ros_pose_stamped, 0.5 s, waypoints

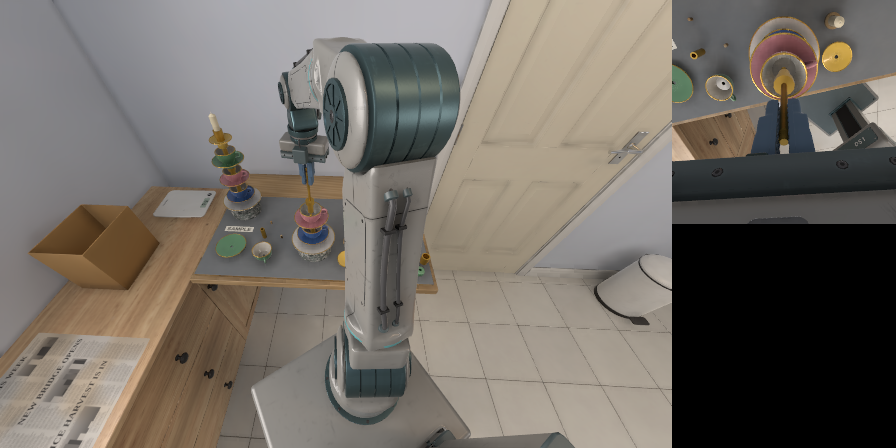R 492 -102 1144, 0 1 -100, -68 -73 0, 7. Base. Head -31 48. Camera -9 109 1554, 58 -35 -74, -52 -86 0
pose: {position: {x: 0.4921, y: -0.1025, z: 1.1438}, orientation: {x: -0.931, y: 0.366, z: 0.004, w: 0.004}}
gripper: {position: 0.0071}
base: {forward: 0.0000, left: 0.0000, turn_left: 0.000}
head: {pan: -0.541, tilt: 0.831}

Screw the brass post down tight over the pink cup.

pose: {position: {x: 0.4927, y: -0.1027, z: 1.1322}, orientation: {x: -0.931, y: 0.366, z: 0.003, w: 0.004}}
gripper: {position: 0.0000}
head: {pan: -0.539, tilt: 0.831}
